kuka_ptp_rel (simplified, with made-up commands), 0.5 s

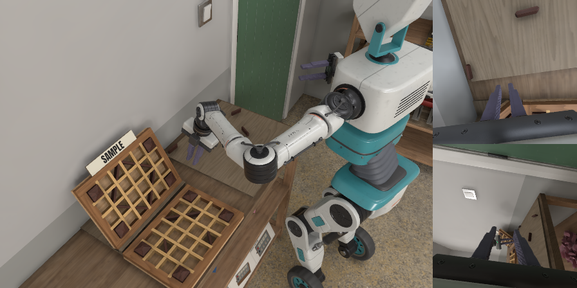R joints -5 47 -12 123 -61 35 -162, 420 -86 195, 42 91 0, 0 0 -100, 45. L joints 113 96 -120 110 -105 73 -58, 395 523 78, 24 11 -96, -93 -24 -26, 19. Torso joints 328. Base. Camera -425 1073 1070, 57 -46 -68, -63 -78 0

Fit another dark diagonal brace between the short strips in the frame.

R: PTP_REL {A1 -0.10, A2 -0.10, A3 -0.02, A4 -0.06, A5 -0.01, A6 0.04, A7 -0.19}
L: PTP_REL {A1 -3.28, A2 -19.36, A3 -4.72, A4 -18.56, A5 8.67, A6 -14.17, A7 -0.92}
SET_torso({t1 1.0})
